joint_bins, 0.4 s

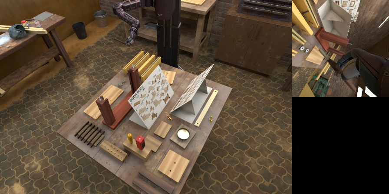R joints 91 53 -107 122 9 -69 26, 570 -200 302, 66 -60 -46, 68 73 2, 9, tips 11 27 105, 20 49 105, 5 49 105, -9 35 47, -16 29 49. Torso joints 739. Base. Camera 1803 493 1232, -58 -27 -77, -33 94 -8

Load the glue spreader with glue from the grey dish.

128 128 129 125 128 129 127 0 128 128 128 128 128 128 128 128 128 128 128 128 128 128 128 128 128 128 128
